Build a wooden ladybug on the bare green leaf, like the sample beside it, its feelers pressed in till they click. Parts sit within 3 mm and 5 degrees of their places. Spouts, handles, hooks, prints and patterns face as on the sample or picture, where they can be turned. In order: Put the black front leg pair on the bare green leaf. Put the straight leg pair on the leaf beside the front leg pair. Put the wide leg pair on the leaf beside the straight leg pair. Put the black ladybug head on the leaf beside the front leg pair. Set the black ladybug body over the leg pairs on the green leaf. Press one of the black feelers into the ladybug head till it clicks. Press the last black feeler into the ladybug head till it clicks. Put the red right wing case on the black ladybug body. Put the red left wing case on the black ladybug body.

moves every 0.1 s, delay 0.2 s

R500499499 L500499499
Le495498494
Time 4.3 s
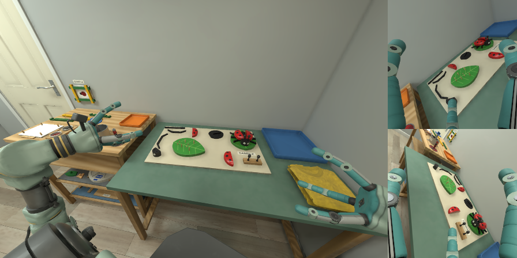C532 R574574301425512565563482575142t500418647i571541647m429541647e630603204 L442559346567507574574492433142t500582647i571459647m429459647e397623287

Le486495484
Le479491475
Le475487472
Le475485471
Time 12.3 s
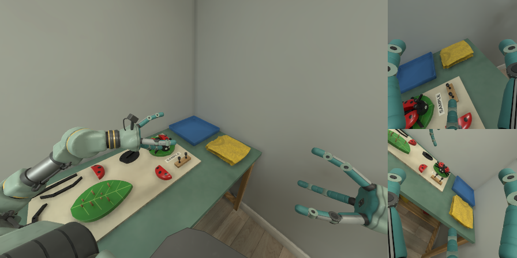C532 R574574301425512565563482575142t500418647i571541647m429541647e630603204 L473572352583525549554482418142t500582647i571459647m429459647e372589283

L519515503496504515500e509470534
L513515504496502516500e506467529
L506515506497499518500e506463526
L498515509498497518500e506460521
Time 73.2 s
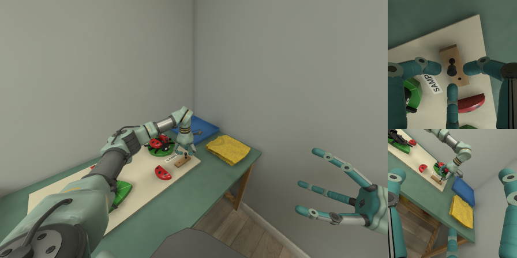C532 R573574301425512565563482575142t500418647i571541647m429541647e630603203 L489629389500600500582500442036t500526632i523487633m478487633e435576343

L499520499t500496500i496503500m505503500
L498519499i496503500m505503500
L499514499501500500500t500497500i495502500m505503500
L499507499t500496500i495502500m505503500
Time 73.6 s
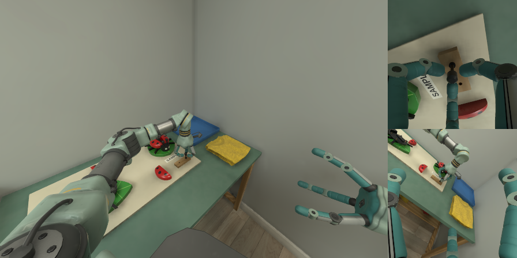C532 R573574301425512565563482575142t500418647i571541647m429541647e630603203 L488635389500600500581500442024t500519633i518490633m483490633e435577343

Lt500496500i495502500m505503500
Lt500496500i495503500m505503500
Lt500496500i495503500m505503500
Lt500495500i495503500m505503500
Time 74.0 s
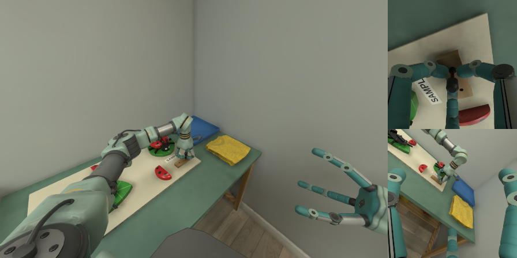C532 R573574301425512565563482575142t500418647i571541647m429541647e630603203 L488638389500600501581501442012t500515633i512493633m489494633e435579342

Lt500495500i495503500m505503500
Lt500495499i495503499m502501499
Lt500498498i497502497m504502497
Lt500496496i494504494m507504493
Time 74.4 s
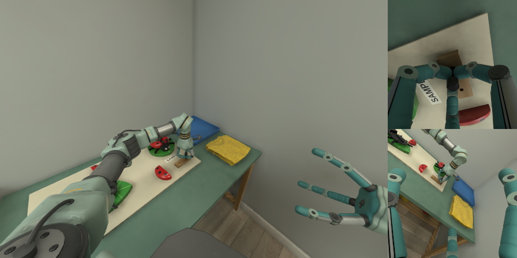C532 R573574301425512565563482575142t500418647i571541647m429541647e630603203 L488638389500600501582501442003t500511634i508495634m493496634e435579342

Lt500494494i491506491m510506491
L500497499t500494495
L500493499i492505493m509505493
L500483499
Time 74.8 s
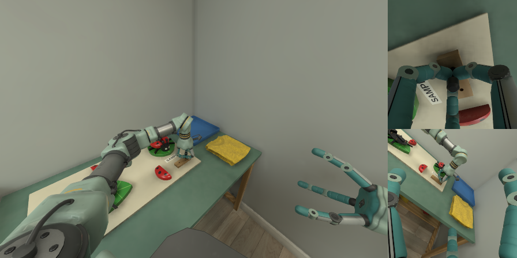C532 R573574301425512565563482575142t500418647i571541647m429541647e630603203 L488638389500600501582501442001t500510632i507495632m494497632e435579342

L497472498
L489462493500498500500
L477458485500496500500
L461459475500494500500
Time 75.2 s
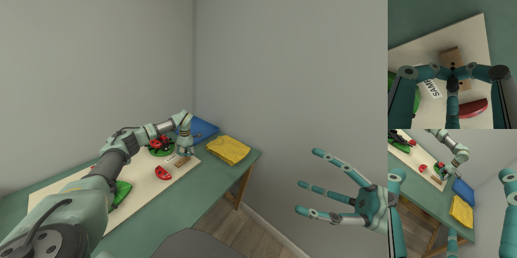C532 R573574301425512565563482575142t500418647i571541647m429541647e630603203 L488632389500600501581501442001t500510632i507496632m494497632e435577343

L446464467500492500500
L436475461499490500500
L432485458499489500500
L431494456499489500500e435498460
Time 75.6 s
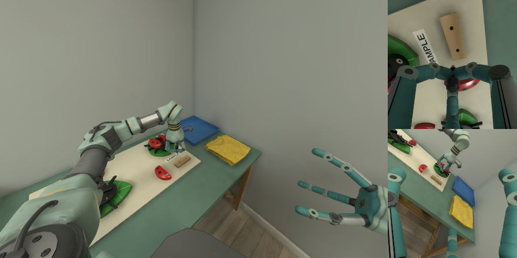C532 R573574301425512565563482576142t500418647i571541647m429541647e630603203 L474618381500600501586501448001t500510632i507496632m494497632e421569340

L431497456499489500500
L430499456499489500500
L431498456499489500500
L431498456500489500500
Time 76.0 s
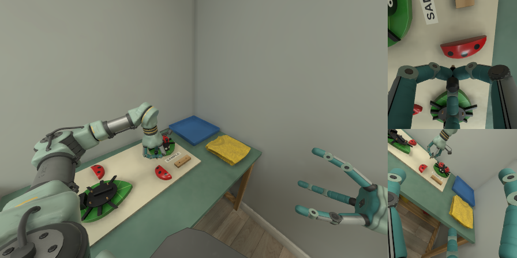C532 R574574301425512565563482576142t500418647i571541647m429541647e630603204 L450616366500600501592500460001t500510632i507496632m494497632e397567326

L431498456500489500500
L431498457500489500500
L431498457500489500500
L431498457500489500500
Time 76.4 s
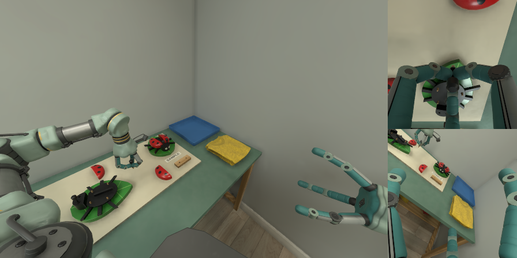C532 R574574301425512565563482576142t500418647i571541647m429541647e630603204 L426616351500600501596500473001t500510632i507496632m494497632e377559305

L432499456500489500500
L433499457499489500500e487474434
L436499459499490500500e492481440
L447501467500491500500
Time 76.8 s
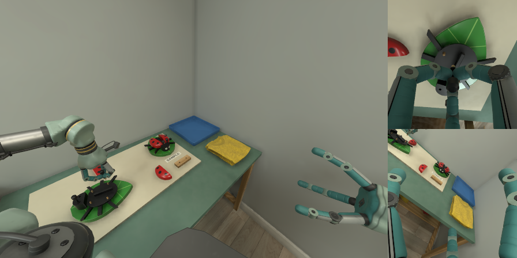C532 R574574301425512565563482576142t500418647i571541647m429541647e630603204 L402616337500600501599500486001t500510632i507496632m494497632e367545279

L461504475500494501500
L478510485500496501500
L489514493
L497513497
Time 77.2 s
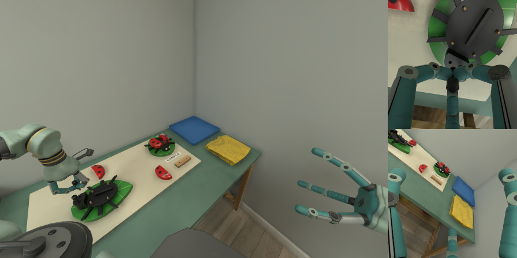C532 R574574302425512565563482575142t500418647i571541647m429541647e631603204 L384617326500600501600500496001t500510632i507496632m494497632e365540262

L499509499t500495497m509504494
L500504499
hold
hold
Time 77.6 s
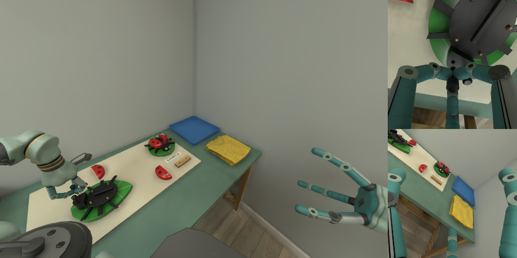C532 R574574301425512565563482576142t500418647i571541647m429541647e630603204 L383622325500600500600500497001t500510632i507496632m494497632e365541260

hold
L501499498501498500500
L500500498501497500500
L500502497502496500500
L500505497502496500500
L500508498501497500500
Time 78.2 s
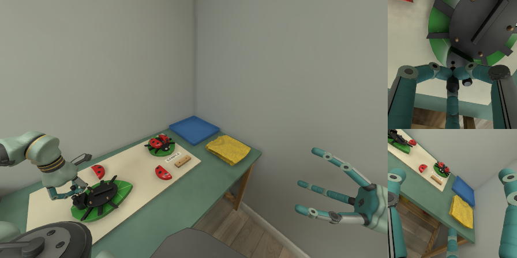C532 R574574301425512565563482575142t500418647i571541647m429541647e630603204 L383622325500600501600500499001t500510632i507496632m494497632e365541260

L500510499
L500508499
L500505499
hold
